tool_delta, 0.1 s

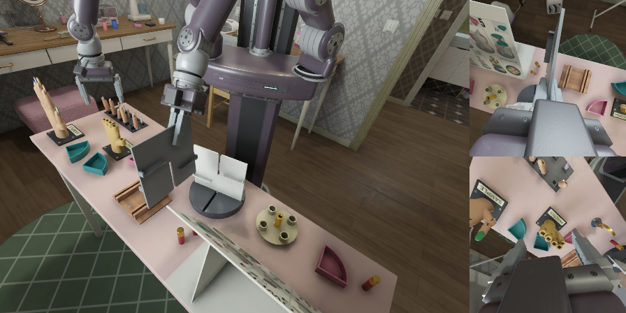R -415 416 730, 0 100 0, 97 0 24, 94. L -112 347 444, -18 84 -51, -84 14 53, 9. Base. Camera 618, 6 66 75, 100 -9 0

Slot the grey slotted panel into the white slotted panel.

R500500500500500500500 L498465457506501497491
